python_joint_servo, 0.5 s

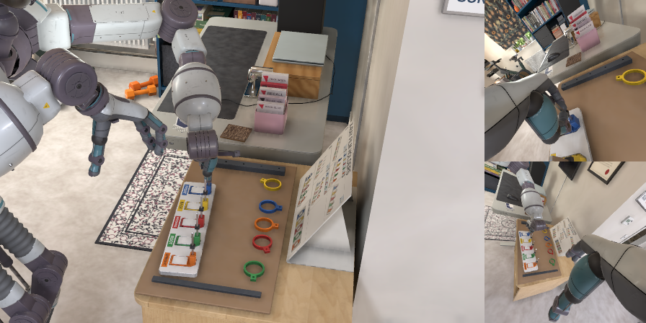R joints 82 91 -29 130 111 -74 -1, 476 -341 523, 0 0 -100, 72 70 0, 119, tips 21 -14 152, 30 130 154, 6 130 155. L joints 112 34 -121 108 -106 104 -4, 596 232 85, -1 11 -99, 13 -98 -11, 0, tips 24 -48 132, 28 -68 134, 9 -55 79. Torso joints 468. Camera 739 -1412 1230, -2 84 -55, 100 4 3
right.servo_j([1.436, 1.590, -0.508, 2.267, 1.935, -1.297, -0.023])
right.gripper.move(0.119)
right.move_thumb(0.021, -0.014, 0.152)
right.move_index(0.030, 0.130, 0.154)
right.move_middle(0.006, 0.130, 0.155)
left.servo_j([1.958, 0.592, -2.109, 1.879, -1.854, 1.810, -0.073])
left.gripper.move(0.000)
left.move_thumb(0.024, -0.048, 0.132)
left.move_index(0.028, -0.068, 0.134)
left.move_middle(0.009, -0.055, 0.079)
torso.move(0.468)

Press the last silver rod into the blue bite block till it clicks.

right.servo_j([1.436, 1.588, -0.508, 2.267, 1.934, -1.298, -0.022])
left.servo_j([1.957, 0.594, -2.110, 1.880, -1.854, 1.810, -0.073])
left.move_thumb(0.024, -0.046, 0.132)
left.move_index(0.028, -0.069, 0.134)
